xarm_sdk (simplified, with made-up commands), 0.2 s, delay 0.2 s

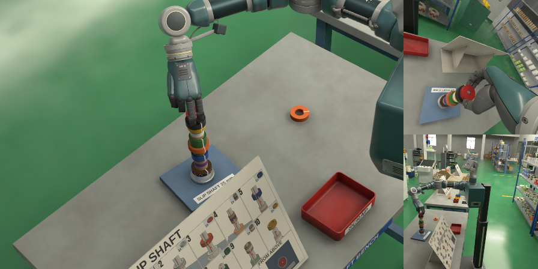R 558 36 260, 0 0 -100, -60 80 0, 34, tips 14 21 124, 24 70 125, 6 70 125, -10 43 56, -22 42 51. Base. Camera -86 976 1396, 38 -57 -73, -87 -48 -8
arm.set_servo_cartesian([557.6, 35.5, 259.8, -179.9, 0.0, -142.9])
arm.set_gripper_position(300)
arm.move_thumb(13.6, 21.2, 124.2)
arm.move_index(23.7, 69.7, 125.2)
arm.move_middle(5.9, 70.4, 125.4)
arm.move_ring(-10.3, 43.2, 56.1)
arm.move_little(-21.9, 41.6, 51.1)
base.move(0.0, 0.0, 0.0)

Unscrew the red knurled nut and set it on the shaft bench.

arm.set_servo_cartesian([557.5, 36.3, 260.2, -180.2, -0.4, -95.3])
arm.set_gripper_position(166)
arm.move_thumb(14.8, 35.9, 121.2)
arm.move_index(23.1, 62.5, 123.3)
arm.move_middle(6.0, 63.2, 123.2)
arm.move_ring(-10.4, 43.5, 56.0)
arm.move_little(-21.5, 41.6, 51.1)
base.move(0.0, 0.1, 0.0)
